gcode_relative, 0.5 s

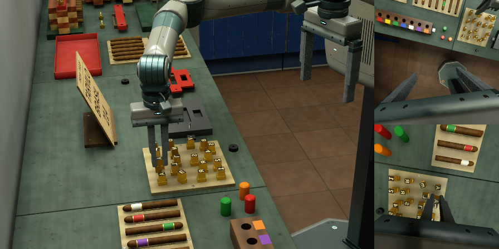R 732 -54 63, 0 0 -100, 94 -35 0, 17. L 460 250 325, 0 0 -100, 0 -100 0, 128. Base. Camera 1361 1184 921, -44 -76 -48, -86 51 -3

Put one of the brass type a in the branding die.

T1 G91 G1 X-46.8 Y-67.6 Z14.1 A0.0 B0.0 C0.0 S0.1
